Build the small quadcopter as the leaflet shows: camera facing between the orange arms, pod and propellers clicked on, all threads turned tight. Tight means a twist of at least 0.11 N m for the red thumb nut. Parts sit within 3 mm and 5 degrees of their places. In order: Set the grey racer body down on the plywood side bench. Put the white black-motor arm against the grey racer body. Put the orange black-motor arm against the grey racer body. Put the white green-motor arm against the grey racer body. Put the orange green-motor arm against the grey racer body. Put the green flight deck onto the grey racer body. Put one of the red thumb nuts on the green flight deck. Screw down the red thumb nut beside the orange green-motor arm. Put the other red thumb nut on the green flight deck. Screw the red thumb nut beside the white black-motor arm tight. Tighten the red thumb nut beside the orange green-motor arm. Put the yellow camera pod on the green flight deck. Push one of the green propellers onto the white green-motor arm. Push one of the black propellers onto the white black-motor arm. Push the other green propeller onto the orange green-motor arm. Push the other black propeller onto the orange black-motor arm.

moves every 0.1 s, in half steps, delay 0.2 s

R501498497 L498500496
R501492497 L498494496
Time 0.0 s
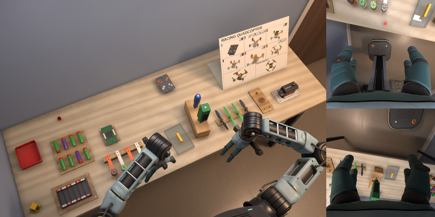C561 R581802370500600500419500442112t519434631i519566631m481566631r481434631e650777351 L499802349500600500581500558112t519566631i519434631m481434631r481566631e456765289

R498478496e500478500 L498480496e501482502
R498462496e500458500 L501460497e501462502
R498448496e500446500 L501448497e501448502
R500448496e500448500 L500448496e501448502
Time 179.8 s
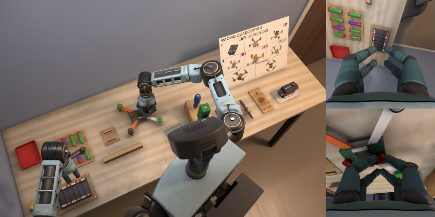C561 R487854438500598481600501502012t518486631i519515630m481505631r481493630e559775441 L414801344500600500558500419016t519516631i519484631m481484631r481516631e421750268

R486500508500638500500
R489500509498638501500
R492500512498638501500
R495500513498640501500e512494502
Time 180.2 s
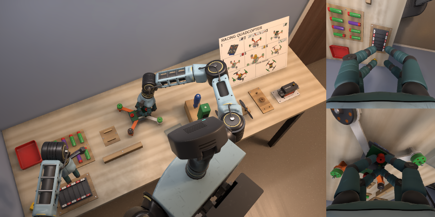C561 R484854440486598487571501429012t518486631i519515630m481505631r481493630e564775442 L414801344500600500558500419016t519516631i519484631m481484631r481516631e421750268

R498500516500640500500e503494501
R500500515500640500500e494496501
R504500516500640500500e491502499
R508500514498640501500e487502499
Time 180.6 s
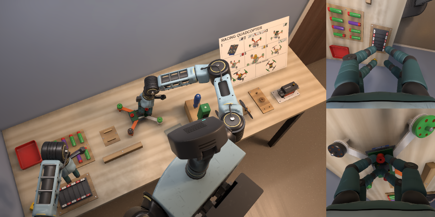C561 R483854443481598503488501401012t518486631i519515630m481505631r481493630e565774442 L414801344500600500558500419016t519516631i519484631m481484631r481516631e421750268

R510500513498636501500t500508497i499488495e484506498
R511500511500616500500
R509500507500592500500
R508500503500556500500
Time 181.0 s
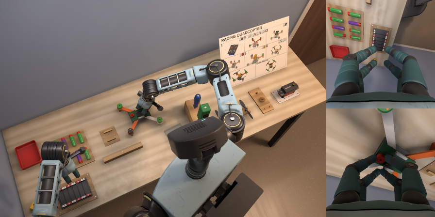C561 R484854446487598514429500430012t518486631i519515630m481505631r481493630e563775442 L414801344500600500558500418016t519516631i519484631m481484631r481516631e421750268

R504500500501528502500
hold
hold
hold
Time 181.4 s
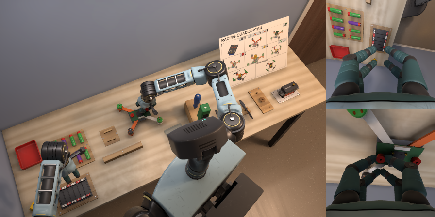C561 R485854446490598517414500449012t518486631i519515630m481505631r481493630e562775441 L414801344500600500558500419016t519516631i519484631m481484631r481516631e421750268

hold
Rt500504498i500494498m500494497r500506497
Rt500501500i500501500m500499500r500499500
Rt500498500i500502500m500502500r500498500
Rt500496500i500504500m500504500r500496500
Rt500493500i500507500m500513500r500490500
Rt500493500i500507500m500513500r500490500
Rt500498500i500503500m500511500r500491500
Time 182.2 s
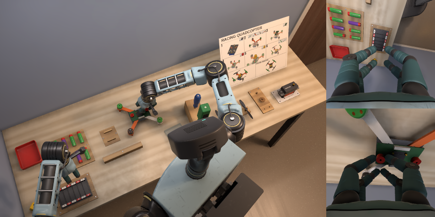C561 R485855446490598517414500449023t518480631i519520630m481512631r481487631e562775441 L414801344500600500558500419016t519516631i519484631m481484631r481516631e421750268

Ri500499501
hold
hold
R502496499i500499500
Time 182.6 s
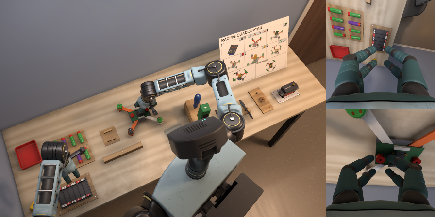C561 R485855446490598517414500449025t518479631i519521631m481519631r481480631e562775441 L414801344500600500558500419016t519516631i519484631m481484631r481516631e421750268

R502490499499500498500
R502484499497500499500
R500478500
R499476498497488499500
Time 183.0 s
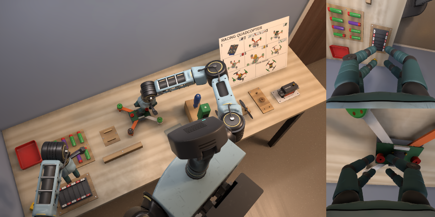C561 R485853446491598517414500449024t518480631i519520631m481520631r481480631e562775441 L414801344500600500558500419016t519516631i519484631m481484631r481516631e421750268

R497480497497466499500
R495486493497434499500
R493492490497400499500
R492496486500376500500
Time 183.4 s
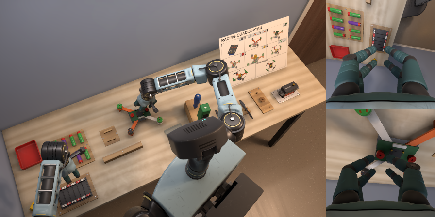C561 R484850446489598513423500436024t518480631i519520631m481520631r481480631e563774442 L414801344500600500558500419016t519516631i519484631m481484631r481516631e421750268

R495498483500364500500e507492501
R497500482501360502500e503492501
R500498480501360502500
R505500481501360502500
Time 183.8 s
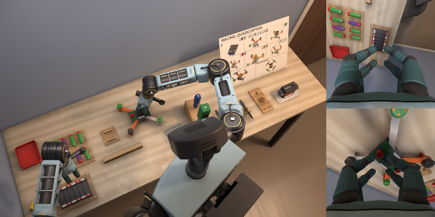C561 R482850443483599502486500401024t518480631i519520631m481520631r481480631e565773442 L414801344500600500558500419016t519516631i519484631m481484631r481516631e421750268

R509498481500358500500
R513500484500358500500
R515498485500358500500
R517498488500358500500
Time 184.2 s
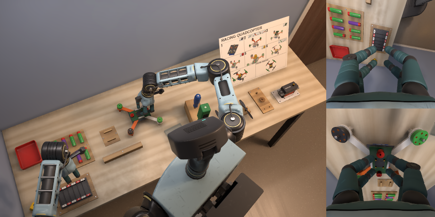C561 R483850440487599489563500422024t518480631i519520631m481520631r481480631e564773442 L414801344500600500558500419016t519516631i519484631m481484631r481516631e421750268

R518498492500358500500
R519500494498358501500
R521500498498360501500e471496497
R520498502500360500500e471492497
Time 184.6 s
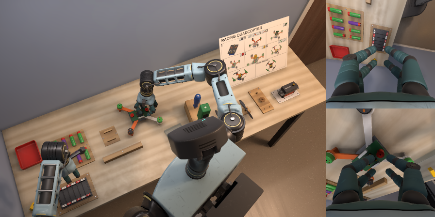C561 R487850438501598483600500503024t518480631i519520631m481520631r481480631e560774441 L414801344500600500558500419016t519516631i519484631m481484631r481516631e421750268

R518498507501360502500e475492498
R517498510501358502500e475494498
R514500513500358500500
R512498517500358500500
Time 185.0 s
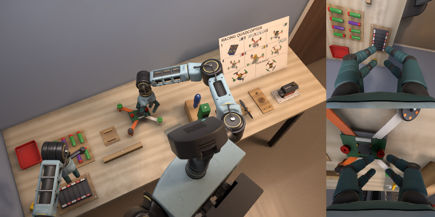C561 R490850439511599487574500567024t518480631i519520631m481520631r481480631e557773441 L414801344500600500558500419016t519516631i519484631m481484631r481516631e421751268

R507500517500360500500
R503498518500360500500
R501500517500360500500
R498498516500372500500
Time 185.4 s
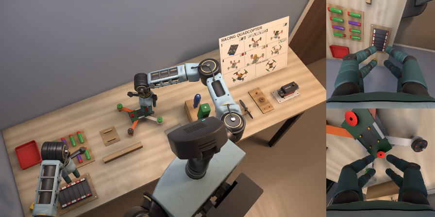C561 R491850442517599500501500600024t518480631i519520631m481520631r481480631e555772441 L414801344500600500558500419016t519516631i519484631m481484631r481516631e421751268

R497498512500392500500
R497498508500426500500
R500500504500458500500
hold
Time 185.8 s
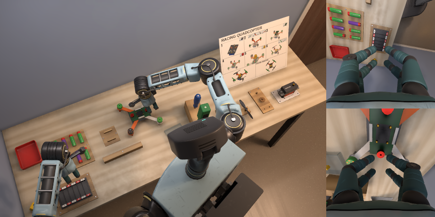C561 R490850445514598510440500580024t518480631i519520631m481520631r481480631e555771441 L414801344500600500558500419016t519516631i519484631m481484631r481516631e421751268

hold
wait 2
Rt500510500i500495500m500495500r500510500
hold
Rt500505500m500495500r500504500
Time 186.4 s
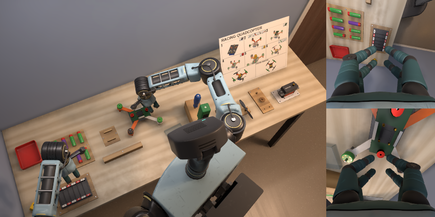C561 R490850445513598511434500575024t518480631i519520631m481520631r481480631e555770441 L414801344500600500558500419016t519516631i519484631m481484631r481516631e421751268

Rt501503500i500495500m500495500r500504500
Ri500495500m500495500
Rt500501500i500499500m500499500r500501500
Rt500506498i500492497m500492497r500509497
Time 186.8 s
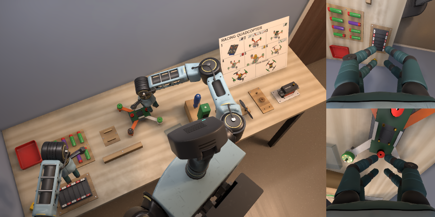C561 R490850445513599511434500575010t518488631i519514631m481514631r481488631e555770441 L414801344500600500558500419016t519516631i519484631m481484631r481516631e421751268

Rt500501500i500499500m500499500r500501500
Rt500506498i500490497m500490497r500509497
Rt500498501i500501501m500501501r500497501
R502502499
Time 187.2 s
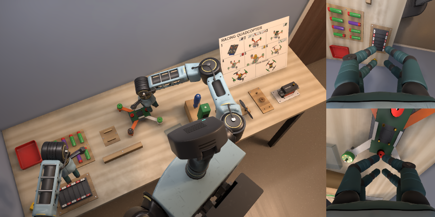C561 R490850445513599511434500575002t519491630i519510630m481509630r481492630e555770441 L414801344500600500558500419016t519516631i519484631m481484631r481516631e421751268

R502504499
R502506499i500502501r500498501
R502508499
R502512499
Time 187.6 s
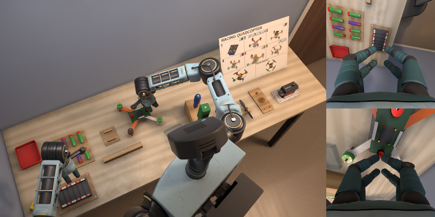C561 R490850445513599511434500575003t519490631i519510631m481510631r481490630e555771441 L414801344500600500558500419016t519516631i519484631m481484631r481516631e421751268

R502512499
R504512498500512500500
R507514495500534500500e488500498
R508514492500566500500e486506497
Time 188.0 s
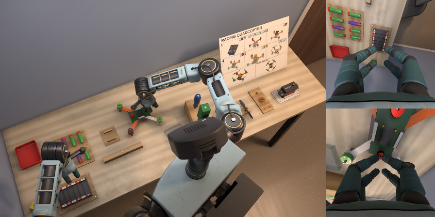C561 R490851445513599511434500575004t518490631i519510631m481510631r481490631e555771441 L414801344500600500558500419016t519516631i519484631m481484631r481516631e421750268

R508514488499600498500
R508512483499624498500t501499501
R505512481499638498500i500501501
R502512480501642497500
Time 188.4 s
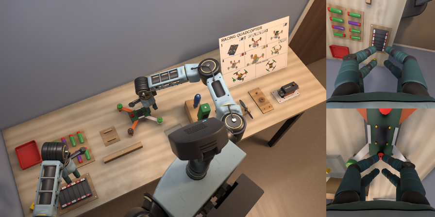C561 R491851444515599505468500595004t518490631i519510630m481510631r481490631e554772441 L414801344500600500558500418016t519516631i519484631m481484631r481516631e421750268

R498512479498642496500i500501502
R494512481498642496500t501498501
R490512482499642498500
R489514485499642498500e512506502
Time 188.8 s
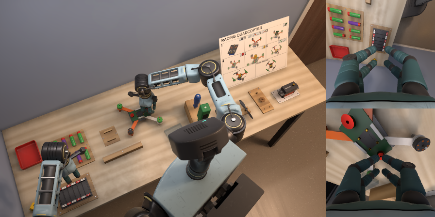C561 R490851440514599492546500589004t518490631i519511631m481510631r481490631e555774441 L414801344500600500558500419016t519516631i519484631m481484631r481516631e421750268

R486514488497642499500
R483514492496642500500
R483514496496642500500
R482514499496642500500
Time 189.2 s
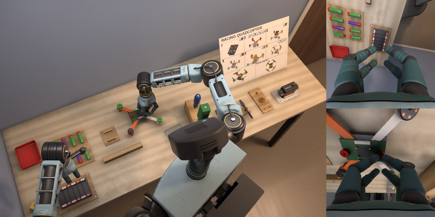C561 R488851438504599485596500527004t519490631i519510631m481510631r481490631e559774441 L414801344500600500558500419016t519516631i519484631m481484631r481516631e421750268

R482514503496642500500i500501502
R483514507496642502500
R487514510498644501500
R488514514498644501500
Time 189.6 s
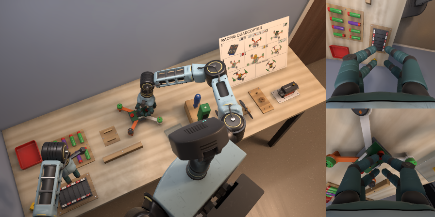C561 R484851439492599486586500448004t519490631i519510631m481510631r481490631e562775442 L414801344500600500558500419016t519516631i519484631m481484631r481516631e421750268

R492514517498642501500i500502502e509498501
R497514519499642503500
R500514520499642503500
R504514520499642503500t499499501i500503503
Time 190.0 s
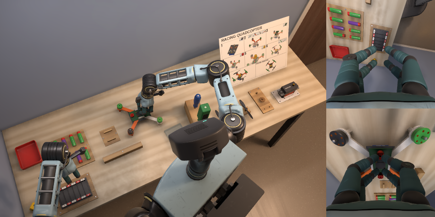C561 R482851442484599497521500402004t519489631i519509631m481510631r481490631e564774442 L414801344500600500558500419016t519516631i519484631m481484631r481516631e421750268

R508514518499642503500
R511514515502630504500i500504503
R512514512501610502500i500505502e488506498
R510510509501576502500t500501500
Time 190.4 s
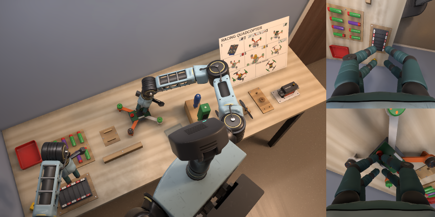C561 R483851445487599509443500418004t518488632i519508631m481510631r481490631e563775442 L414801343500600500558500419016t519516631i519484631m481484631r481516631e421750268

R507504506501542502500i500506502
R505500502i500506502
Ri500506502
Ri500506502
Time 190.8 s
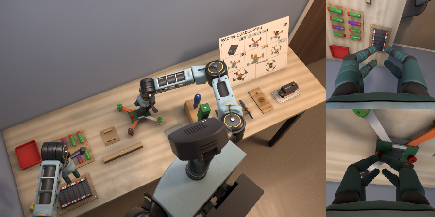C561 R484851446491599514415500448004t518489632i519509631m481510631r481490631e562775442 L414801344500600500558500419016t519516631i519484631m481484631r481516631e421751268

Ri500504501
Ri500501500
Ri500497498
Rt501495499i500501498m500506500r500494500
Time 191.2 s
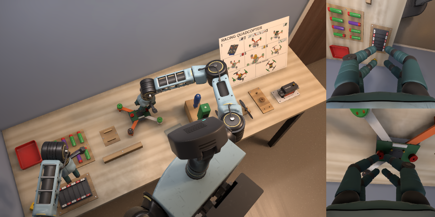C561 R484851446491599515414500449009t518489632i519515633m481510631r481490631e563775442 L414801344500600500558500419016t519516631i519484631m481484631r481516631e421751268

R502500499500502500500t501494499
R502498499t501493499r500495500
R502494499t500497500
R502490499500496500500i500501500
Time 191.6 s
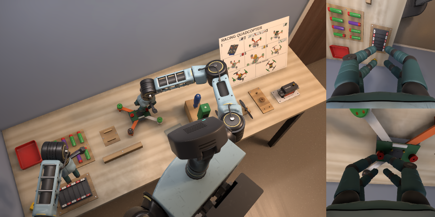C561 R484851446491599515414500449016t519483630i519515631m481515631r481485631e563775442 L414801344500600500558500419016t519516631i519484631m481484631r481516631e421751268

R499490498500476500500t499501501
R496492495500452500500
R492496492500416500500
R493498488500388500500
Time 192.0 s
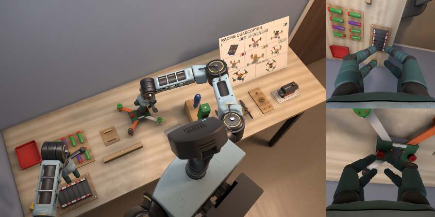C561 R484850446489599513423500436016t518484631i519516631m481516631r481484631e563774442 L414801344500600500558500419016t519516631i519484631m481484631r481516631e421751268

R493500483501368502500
R497500482501362502500e507492501
R498498481501360502500
R503498481500360500500
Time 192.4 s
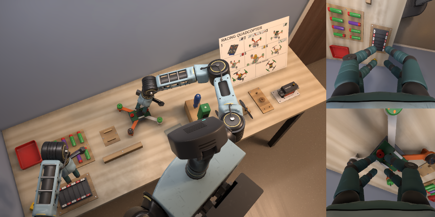C561 R482850443483599504476500403016t518484631i519516631m481516631r481484631e565774442 L414801344500600500558500419016t519516631i519484631m481484631r481516631e421751268

R507498480500358500500
R509500481500358500500
R513500484498358501500
R516498487498358501500
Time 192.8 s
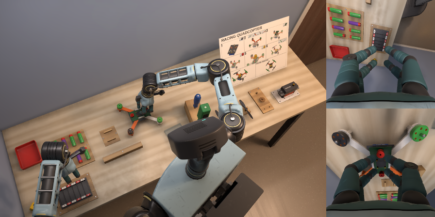C561 R483850440486599491554500416016t518484631i519516631m481516631r481484631e564774442 L414801344500600500558500419016t519516631i519484631m481484631r481516631e421751268

R518498490501358502500
R519498494501358502500
R521500498501358502500e469494498
R522500501500360500500
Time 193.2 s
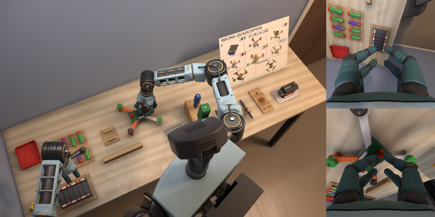C561 R486850438497599483598500482016t518484631i519516631m481516631r481484631e561774442 L414801344500600500558500419016t519516631i519484631m481484631r481516631e421751268

R519498505500360500500
R518498507500360500500
R515498511500358500500
R513500514500358500500
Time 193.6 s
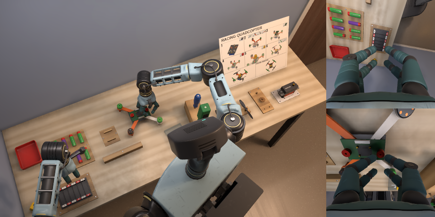C561 R489850439510598486580500560016t518484631i519516631m481516631r481484631e557773441 L414801344500600500558500419016t519516631i519484631m481484631r481516631e421751268

R509500516500358500500
R505500517500360500500
R502498519500360500500
R499498518500364500500e498486501
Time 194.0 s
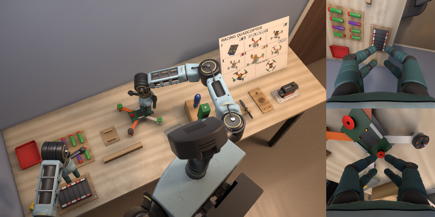C561 R491850442517599500501500600016t518484631i519516631m481516631r481484631e555772441 L414801344500600500558500419016t519516631i519484631m481484631r481516631e421751268

R497498514500382500500
R498498512500406500500
R500500504500442500500
hold
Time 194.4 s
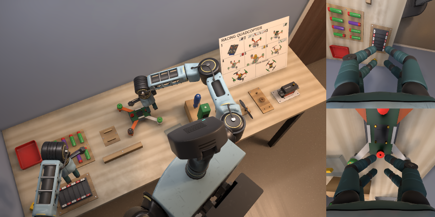C561 R490850445514598510440500580016t518484631i519516631m481516631r481484631e555770441 L414801344500600500558500419016t519516631i519484631m481484631r481516631e421750268

R500500500
hold
hold
hold
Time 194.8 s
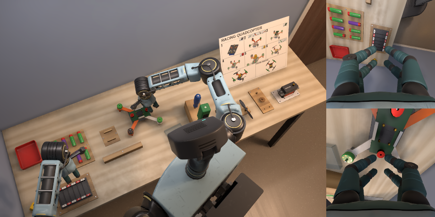C561 R490850445513598511434500575016t518484631i519516631m481516631r481484631e555770441 L414801344500600500558500419016t519516631i519484631m481484631r481516631e421750268

Rt500506500i500495500m500496501r500505500
R502500499
R502504499i500495500m500496500r500505500
R502506499t500504498i500495498m500495498r500505498
R502508499t500500499i500499500m500498500r500501500
R502510499
